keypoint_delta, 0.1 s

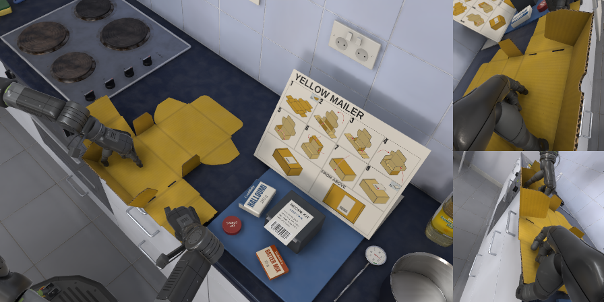R -131 1114 566, -12 97 22, -49 -25 84, 28, tips 16 17 107, 16 77 108, 6 44 74, -10 40 66, -22 39 60. L -306 1093 781, 2 100 1, -100 2 4, 64, tips 17 9 122, 15 -96 126, 6 -44 74, -10 -40 66, -21 -39 59. Base. Camera 1108, 1 80 61, 100 -1 0

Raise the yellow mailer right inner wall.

R489495519525498458519515468t500500500i500500500m500500500r500500500l500500500 L502510500497497499488502500t502499500i501498499m500500500r500500500l500500500 B500500500
